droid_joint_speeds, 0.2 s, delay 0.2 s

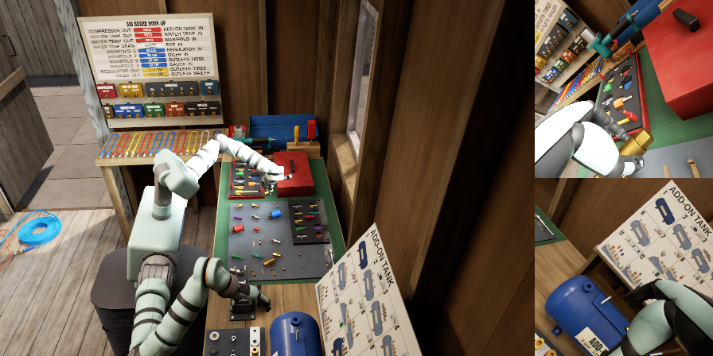R joints 3 95 57 117 138 -121 74, 387 -399 359, 0 0 -100, 100 0 0, 81, tips 13 -10 103, 18 89 104, 3 90 105. L joints 93 83 -94 97 -143 126 -73, 481 460 92, 0 -1 -100, 47 -88 1, 11, tips 13 -21 104, 13 -53 106, 5 -36 54. Torso joints 163. Base. Camera 420 -1111 1359, 3 80 -60, 100 -6 -2

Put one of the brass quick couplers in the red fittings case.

[0.00, 0.00, 0.00, 0.00, 0.00, 0.00, 0.00, 0.00, 0.000, 0.000, 0.000, 0.000, 0.000, 0.000, 0.000, 0.000, 0.000, -0.19, 0.12, 0.14, -0.47, 0.40, 0.32, 0.55, 1.00, 0.000, 0.000, 0.000, 0.000, 0.000, 0.000, 0.000, 0.000, 0.000, 0.000, 0.000, 0.000, 0.00]
